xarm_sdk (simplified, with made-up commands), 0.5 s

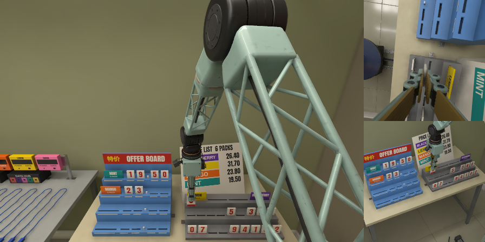R 728 162 214, -1 -2 -100, 100 0 -1, 4. Base. Camera 73 210 857, 94 0 -34, 0 -100 0
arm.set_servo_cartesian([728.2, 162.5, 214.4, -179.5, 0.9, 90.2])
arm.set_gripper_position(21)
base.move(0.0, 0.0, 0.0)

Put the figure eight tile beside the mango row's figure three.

arm.set_servo_cartesian([774.5, 273.0, 229.6, -180.0, 0.0, 90.2])
arm.set_gripper_position(0)
base.move(-0.1, 0.0, 0.0)
